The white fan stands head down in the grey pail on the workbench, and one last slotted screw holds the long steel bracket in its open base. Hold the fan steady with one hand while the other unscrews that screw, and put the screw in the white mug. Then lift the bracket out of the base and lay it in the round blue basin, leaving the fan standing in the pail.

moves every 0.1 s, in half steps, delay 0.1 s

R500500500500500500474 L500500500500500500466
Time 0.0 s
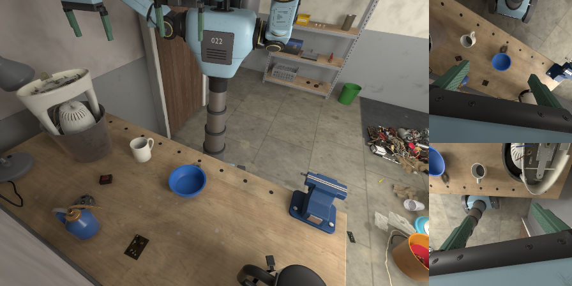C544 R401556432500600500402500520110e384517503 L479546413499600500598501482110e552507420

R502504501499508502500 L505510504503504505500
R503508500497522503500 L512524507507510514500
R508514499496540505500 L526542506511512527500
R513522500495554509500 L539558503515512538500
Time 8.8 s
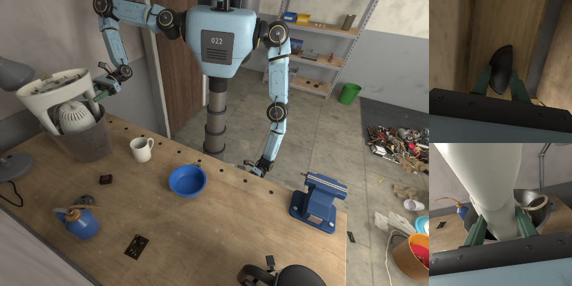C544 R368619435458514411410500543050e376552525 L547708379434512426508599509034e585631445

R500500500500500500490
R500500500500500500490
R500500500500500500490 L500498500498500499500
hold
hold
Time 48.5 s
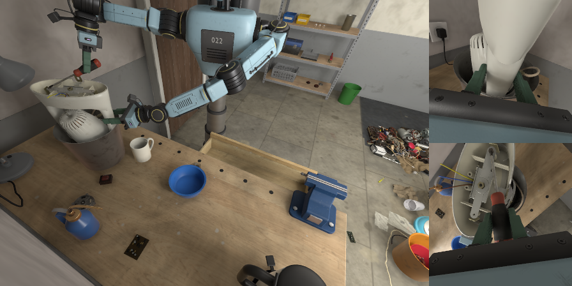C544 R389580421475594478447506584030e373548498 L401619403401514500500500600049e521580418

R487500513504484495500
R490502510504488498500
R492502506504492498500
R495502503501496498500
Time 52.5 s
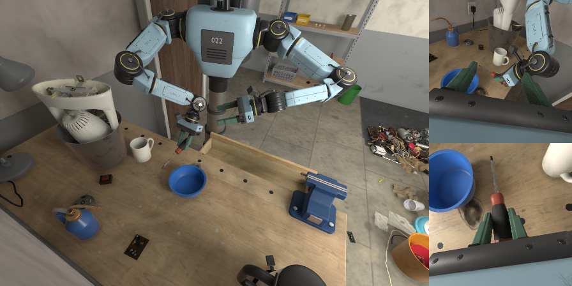C544 R472665406469582451416500554030e425583429 L511610401405531498498501600084e631585432

R512540502499494502500
R506540502
R504540501
R500538500e499538517
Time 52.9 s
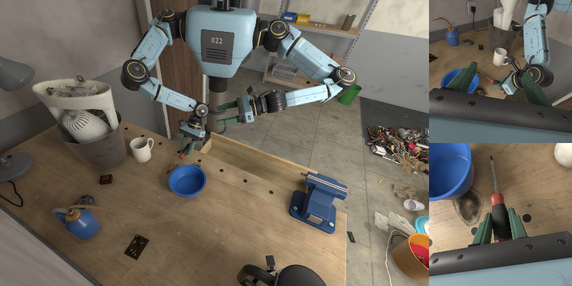C544 R474674407469581450414500552030e429589430 L511610401405531498498501600084e631585432

R498534499e495538519
R499524502
hold
hold
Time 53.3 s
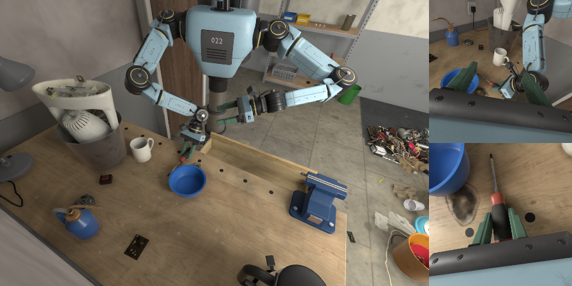C544 R474679406469580448414500552030e429595433 L511610401405531498498501600084e631585432

R499504502
R500500500500500500500
hold
hold
hold
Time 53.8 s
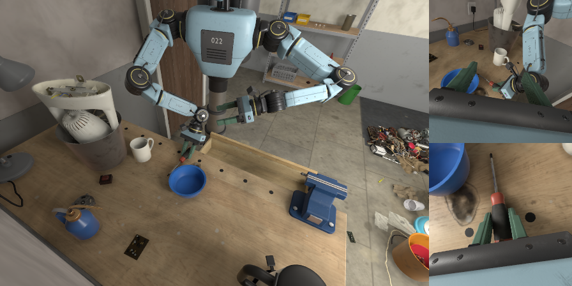C544 R474679406469580449414500552030e429595433 L511610401405531498498501600084e631585432

hold
R500500500500500500522
hold
hold
hold
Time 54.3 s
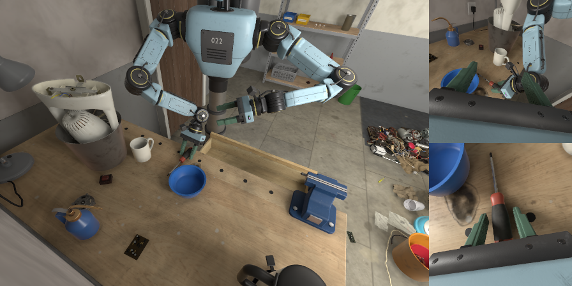C544 R474679406469580449414500552052e429595433 L511610401405531498498501600084e631585432

hold
hold
R500484500503500497500 L497500500
R499464502 L494500501
R497438500503500500500 L493500502
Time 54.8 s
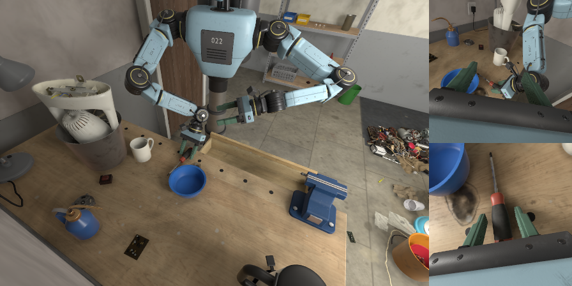C544 R474676407470581449414500552052e427593432 L510610401405531498498501600084e630585432

R496418499503502503500e484450484 L493500502
R490402497502504510500e491440480 L494500501
R485394496504506517500e499438479 L494500501
R478392495506510524500e507440479 L493500502
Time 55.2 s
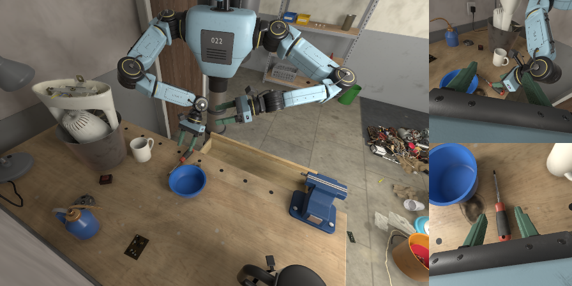C544 R472658406465580451415496553052e424581429 L509610401405531498498500600084e630585431

R474392494507512526500e514426477 L493500502
R467394493508514525500e519400477 L493500502
R461398491506520518500e516376484 L494500501e497502497
R448406488503528503500e483382504 L493500502e497498495
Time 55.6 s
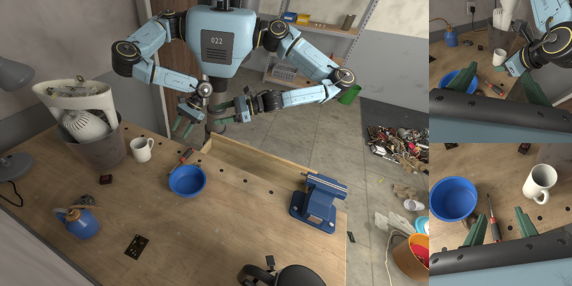C544 R467635405448576460423479560052e427561425 L507610402405531498498501600084e629586430

R438412487499536489500e453394526 L492500501e494498492
R429420485498542477500e425420544 L492500501
R427426484495544472500e409448557 L493500502
R429428483493546471500e409466563 L493500502
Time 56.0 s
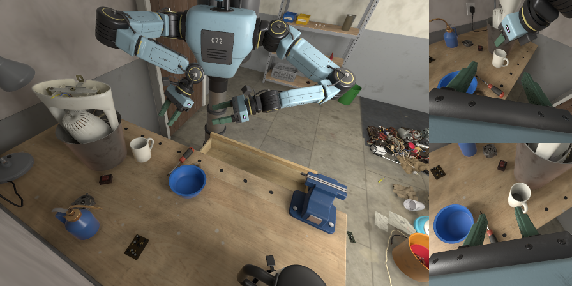C544 R453616403448581473440487579052e412543433 L506610402405531498498501600084e628585428

R429428483493546471500 L492500501
R430428481493544471500 L490500500
R427426481493544471500 L484500500
R427426481493544471500 L466502500499500502500
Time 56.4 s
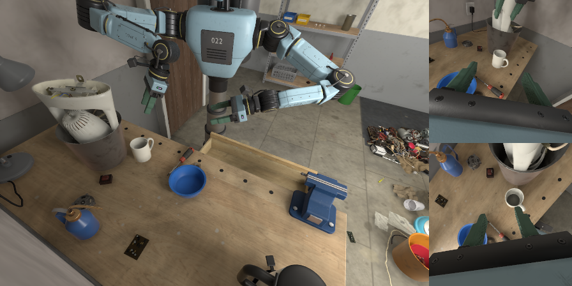C544 R438601399460590484468502595052e396539447 L504610402405531498498500600084e626585427

R427426481493544471500 L443504500500500503500
R426432483493544471500 L419508501501500506500
R422438487495544472500e468490551 L401508501501500506500
R413448495498544475500 L391508500501500506500
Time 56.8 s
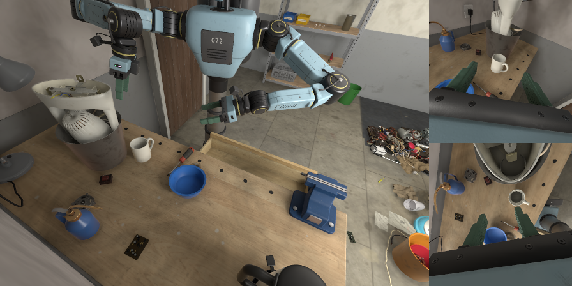C544 R423585396477597490502511599052e387537459 L490612402404528498498500600084e613590417

R407458503498542477500 L389508502501500506500
R402476512500538482500 L391508500499500507500
R398490520501536486500 L389508499498500506500e395544486
R396502525505534488500 L388508498499500504500e391532488
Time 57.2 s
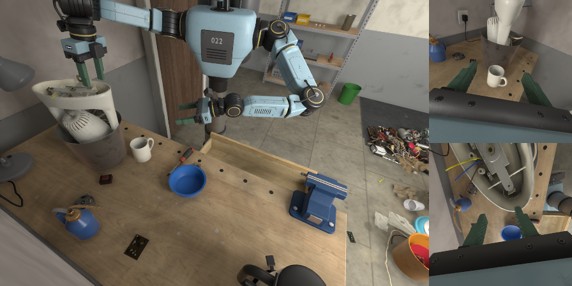C544 R403578397491599494533509594052e381540469 L466613402403524499499500600084e590601412

R396508528505532491500 L388508498501500506500
R399512528506534492500 L389508499499500507500
R404514525505540494500e490508518 L389510499499500507500
R419516516504548495500e494506513 L390510497501500506500
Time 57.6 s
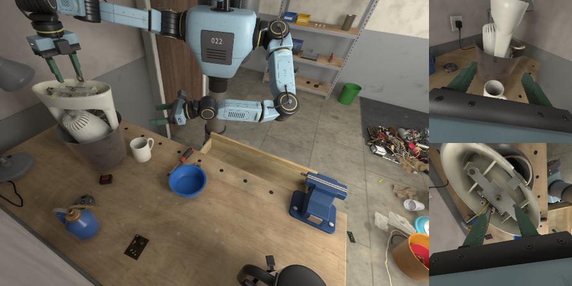C544 R381580403498600499556502583052e378543476 L442615403402519500500501600084e567604411

R435518509501556498500e496506505 L392510499501502506500
R451520503502558501500e500504497 L402510499
R460518501502558501500 L417510494500498503500
R469514500502554501500 L435510490500498503500
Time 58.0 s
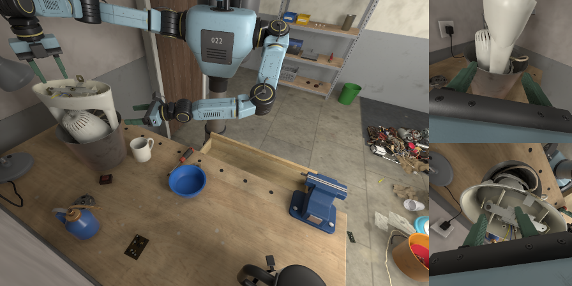C544 R367584405500600501585499553052e378544476 L419617403401515501501500600084e544589408

R474512500502548501500 L447506492
R480510499502534501500 L451506496
R486506499502522501500 L453508497
R493504499499512502500 L456506497
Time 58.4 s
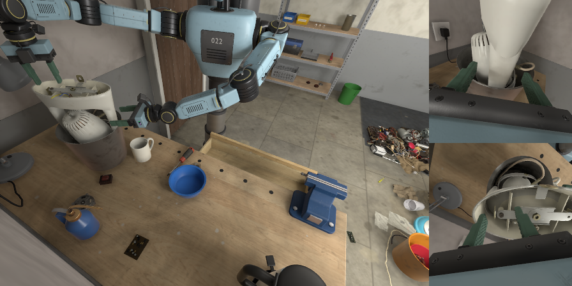C544 R362586405500600503597499525052e378545474 L407618403401514501501500600084e528581413

L463504498
R500500500500500500500 L479504501
hold
hold
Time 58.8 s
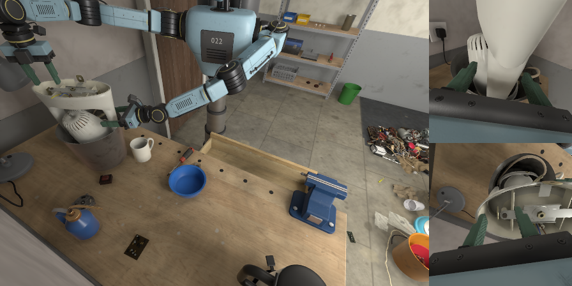C544 R361586405500600503598499521052e378545474 L401619403401514501501500600084e522580418

L501500498
R500500500500500500472 L500500500500500500460
L500500500500500500460
R500500500 L500500500500500500460
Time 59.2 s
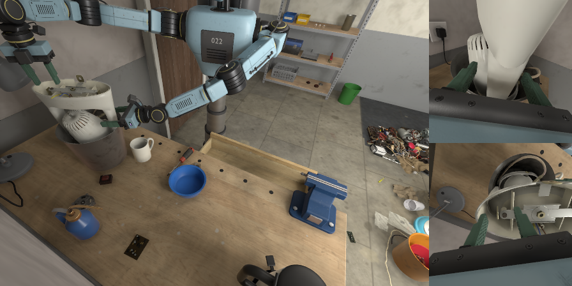C544 R362586405500600503598499521035e378545474 L401619403401514500500500600069e522580418

L500500500500500500460
L501500498500500500460
L501500498500500500490
L501500498500500500490
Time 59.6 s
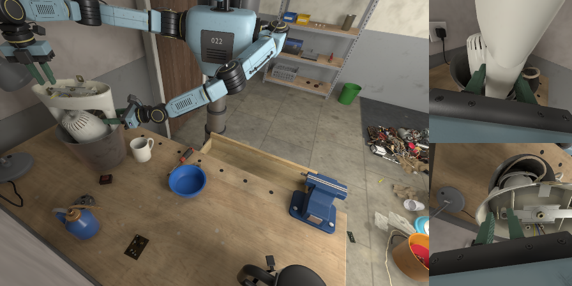C544 R362586405500600503598499521024e378545474 L401619403401514501501500600049e522580418

L501500498500500500490
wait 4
R504502495500502500476
R508506491499504502500
R510508488500504503500
R509506489500504503500
hold
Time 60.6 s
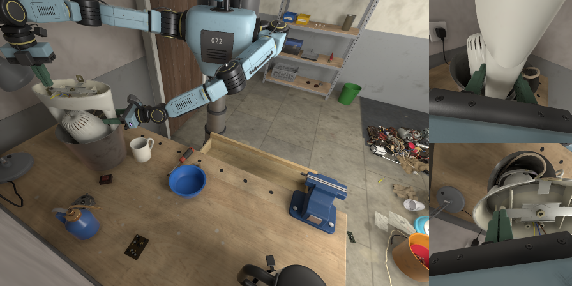C544 R363588403499600503598500519000e379545473 L401619403401514501501500600049e522580418

R503502500500502500500
hold
R500500500
hold
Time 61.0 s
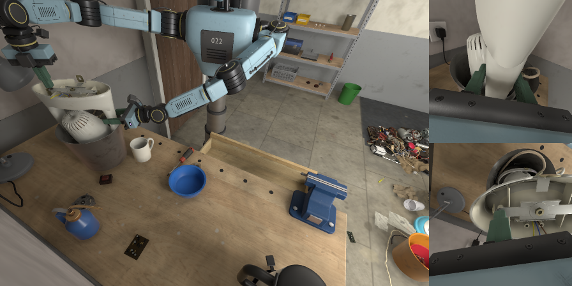C544 R363588403499600503598501517000e379545473 L401619403401514501501500600049e522580418

R500500500
R501504498
hold
R500504500
R500504500
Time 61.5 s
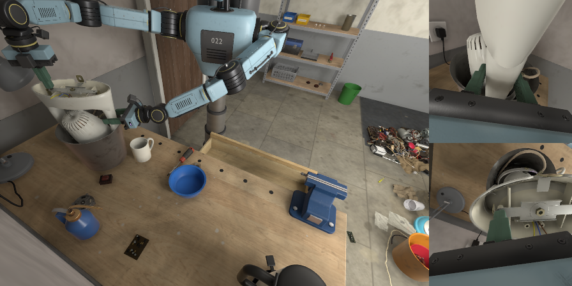C544 R363589402499600503598501518000e379545473 L401619403401514501501500600049e522580418

R500506500
R500506500
hold
R500500500 L500500500
hold
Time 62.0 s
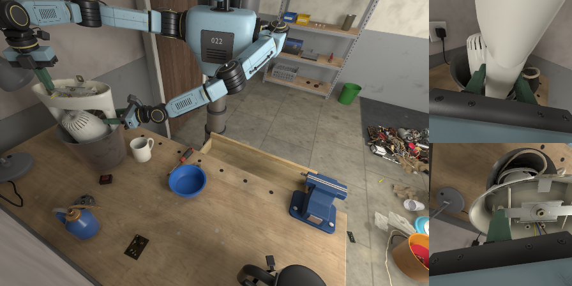C544 R363589403499600503598501518000e378546473 L401619403401514501501500600049e522580418

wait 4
R500508500
R503514500500492500500
R503516500501456498500
R500518500503416497500
R500518500505396497500
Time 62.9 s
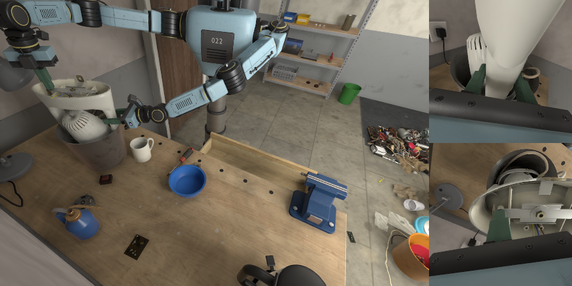C544 R364589402498600502592501538000e378546473 L401619403401514500500500600049e522580418

R500518500505390497500
R500518500505388497500e500500500
R499518502505390497500
R499518502505390497500
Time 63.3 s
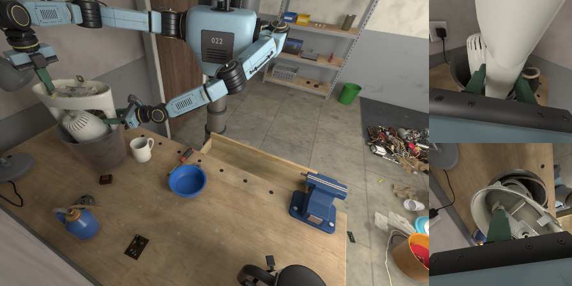C544 R364589402498600502537499593000e378546473 L401619403401514500500500600049e522580418

R499518502505390497500
R499518502505390497500
R499518502505390497500e499502502
R499518502507390495500
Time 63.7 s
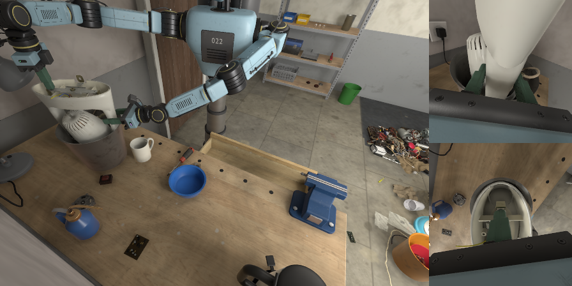C544 R364589402498600502460497591000e378547473 L401619403401514500500500600049e522580418

R499518502505388497500
R497518500505388497500
R497518500505390497500
R497518500505390497500e499504502
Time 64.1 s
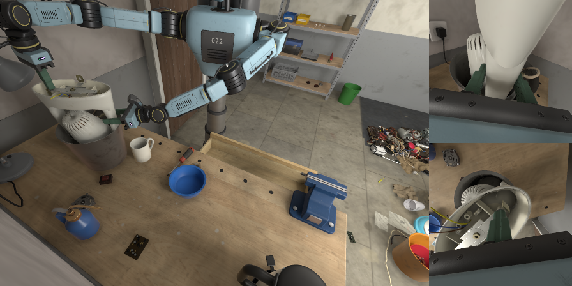C544 R364589402498600502406497534000e378548473 L401619403401514500500500600049e521580418

R497518500505390497500e499502504
R497518500504390495500e499502502
R497518500504390495500
R497518500504390498500
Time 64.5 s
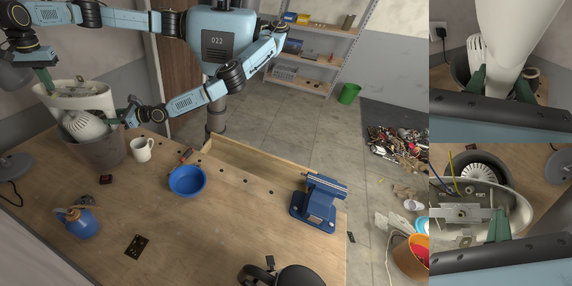C544 R364589402499600502410500456000e378547473 L401619403401514500500500600049e521580418

R497518500504390498500
R498518499505390497500
R498518499505388497500e500504503
R498518499503388497500e499500504
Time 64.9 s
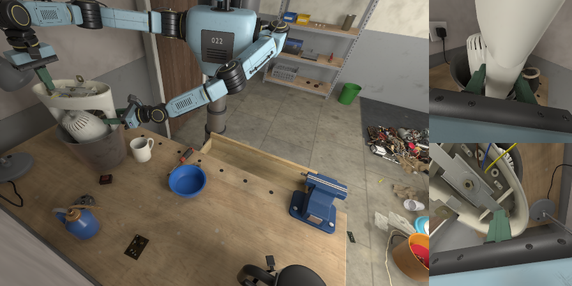C544 R364589402498600502469501405000e378548473 L401619403401514500500499600049e521580418

R500518500503390497500
R500518500505390497500
R500518500505390497500
R500518500505390497500
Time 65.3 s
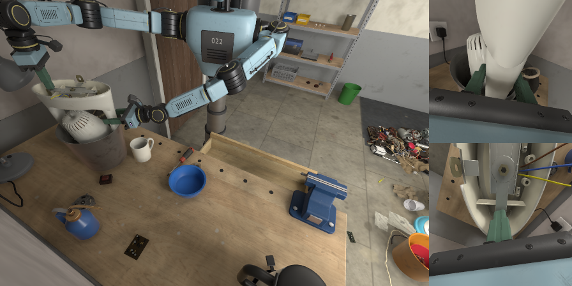C544 R364589402498600502547502412000e378548473 L401619403401514500500499600049e522580417

R500516500504398495500e499504502
R500506500503434497500e500496500
R500496500501482498500
R500492500500538500500
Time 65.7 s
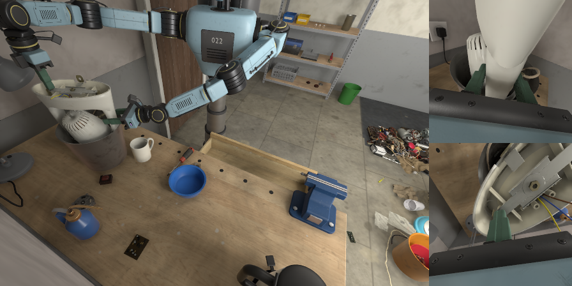C544 R364589402499600502588502452000e378547473 L401619403401514500500499600049e522580417

R500492500497584503500
R500498500497604503500
R500500500497608503500e500498503
R500500500497610503500
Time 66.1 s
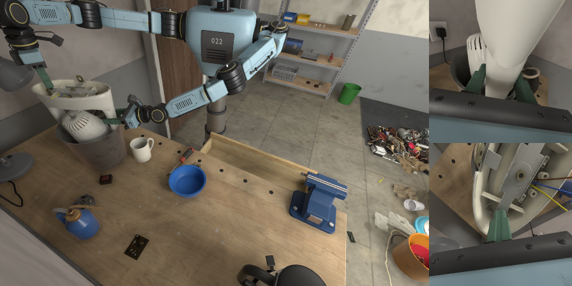C544 R364588402499600502545503411000e378547472 L401619403401514500500499600049e522580417

R500500500497610503500
R499502502497608503500e500496500
R497500500497608503500
R500498500496608502500
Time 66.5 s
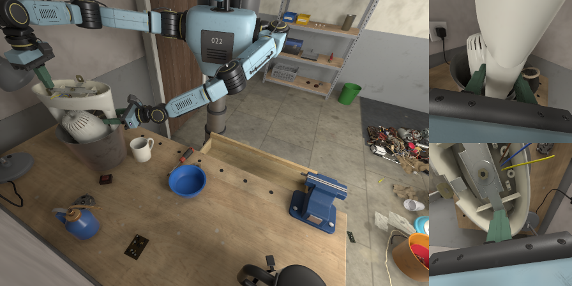C544 R364588402498600502467502406000e378547473 L401619403401514500500499600049e522580417

R500502500497610503500
R500502500497610503500e500498500
R500500500497608503500
R500498500497608503500
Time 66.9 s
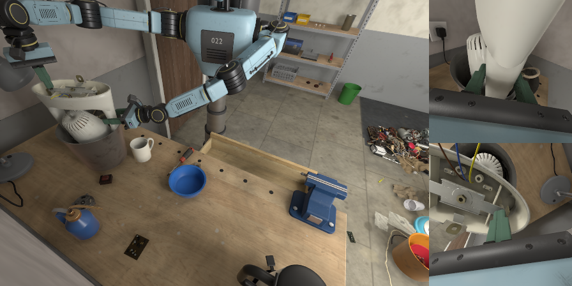C544 R364588402498600502405499467000e378547473 L401619402401514500500499600049e522580418

R500502500497602503500e502494501
R500500500499564502500
R500500500499524502500
R499500502500504500500
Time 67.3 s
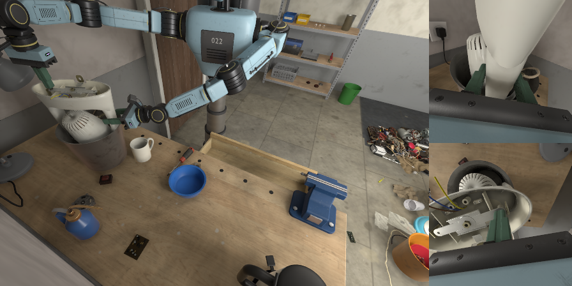C544 R364588402498600503401498515000e378546473 L401619402401514500500499600049e522580417

hold
hold
R498502499499544502516
R498502499497588503500
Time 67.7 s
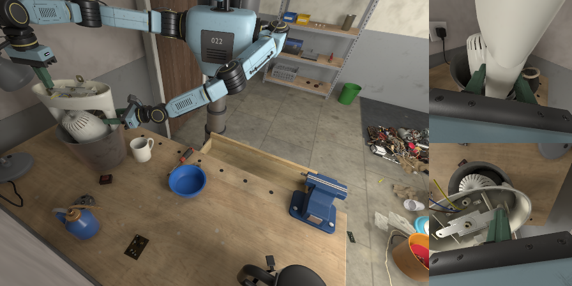C544 R364588402498600503402498519000e378546473 L401619402401514500500499600049e522580417

R500500500497606503500
R500500500496608502500
R500500500496608502500e500496503
R500500500497608503500
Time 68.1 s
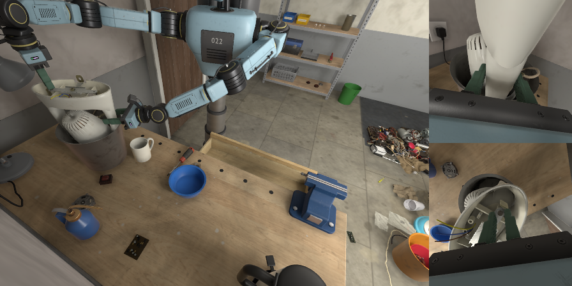C544 R364588402499600502444497583016e378546473 L401619403401514500500499600049e522580417

R500500500497608503500
R500502500497610503500
R499500502497610503500e500496500
R500498500497608503500
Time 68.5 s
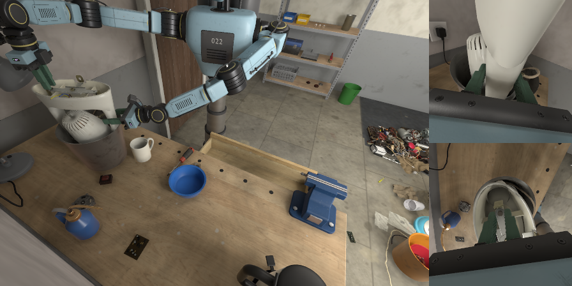C544 R364588402499600503520497598016e379546472 L401619403401514500500499600049e522580417

R500500500497608503500
R500502500497610503500
R500500500497610503500e500494503
R500500500497602503500
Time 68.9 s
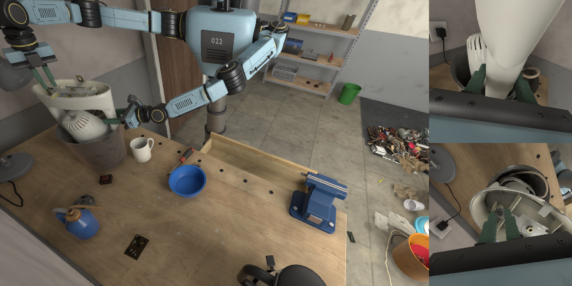C544 R364588402499600503590500544016e379546472 L401619402401514501500499600049e522580417

R500500500497564503500
hold
R500500500500504500500
hold
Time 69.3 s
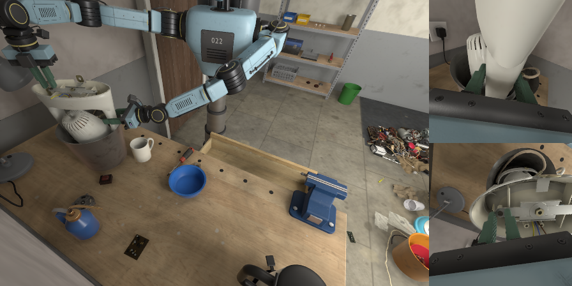C544 R364588402499600502598501517016e378546473 L401619403401514501500500600049e522580418

hold
R500504500500498500484
R500506500
R500512500
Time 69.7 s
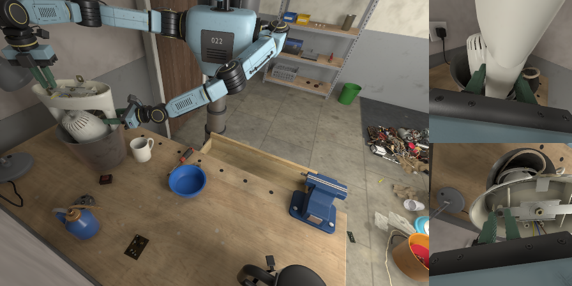C544 R364589402499600503598501518003e378546473 L401619403401514501500500600049e522580418

R500518500500494500500
R500516500501456498500
R498518499503414497500
R498518499505394497500e500506500
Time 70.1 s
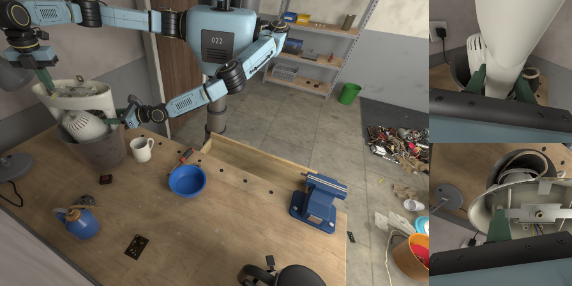C544 R364589402498600502592501538000e378547473 L401619403401514500500499600049e522580418

R498518499505390497500e501500498
R498518499505390497500
R498518499504390495500
R500518500504390495500
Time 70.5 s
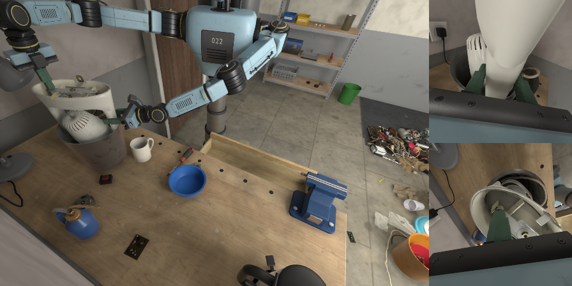C544 R364589402498600502538498593000e378546473 L401619403401514500500499600049e522580418

R500518500504390495500
R500518500505390497500e499504502
R500518500505390497500e500498500
R500518500504388495500
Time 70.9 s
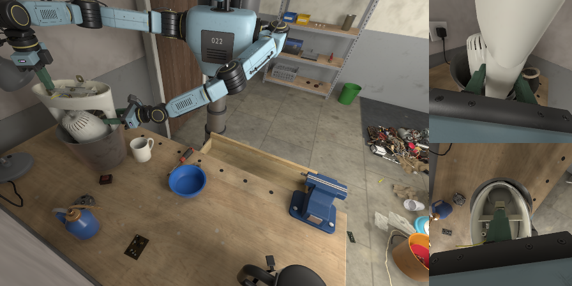C544 R364589402498600502460497592000e378546473 L401619403401514500500499600049e522580418

R500518500504388495500
R500518500505388497500
R500518500505390497500
R500518500505390497500e499504502
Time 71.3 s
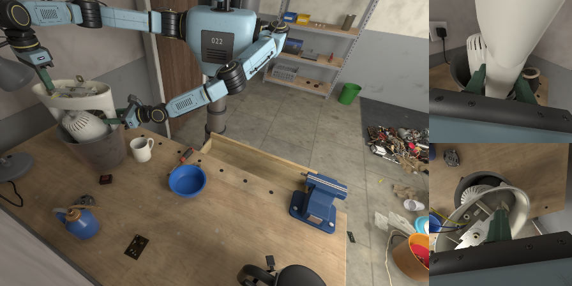C544 R364589402498600502406497534000e378547473 L401619403401514500500499600049e522580417

R500518500505390497500e499502502
R502518501505390497500e499502502
R502518501504390495500
R502518501507388495500
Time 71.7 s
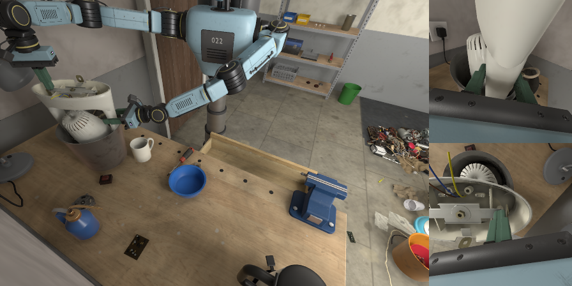C544 R364589402497600501410498457000e378547473 L401619403401514500500499600049e522580417

R502518501507388495500
R502518501505390497500
R500518500504390495500e499500504
R500518500505388497500
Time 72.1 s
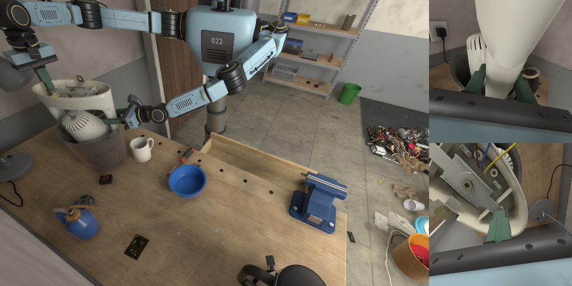C544 R364589402498600501468500405000e378547473 L401619403401514500500499600049e522580417

R500518500505388497500
R500518500505390497500
R499518502505390497500
R499518502504390495500
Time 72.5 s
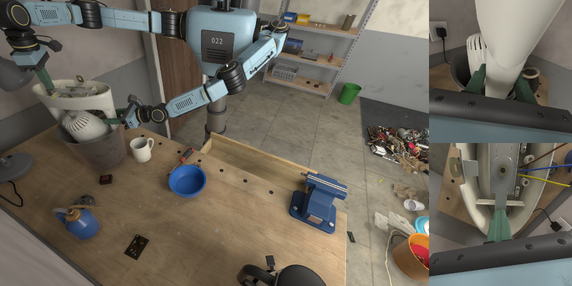C544 R364589402498600502547502412000e378548473 L401619403401514500500499600049e522580418

R499516502504398495500e499502502
R499506502504434498500
R500496500503480500500
R500492500500538500500
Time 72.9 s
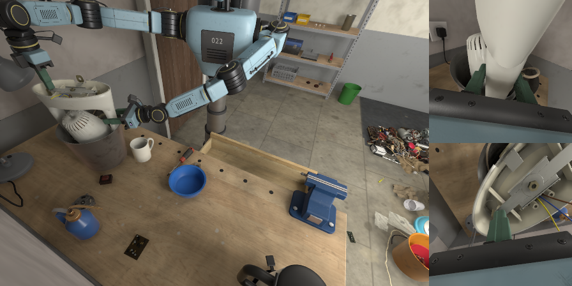C544 R364589402498600502588503452000e378547472 L401619403401514500500499600049e522580417

R500492500496584502500
R499498502497606503500
R497500500497608503500e501492498
R498500499497608503500
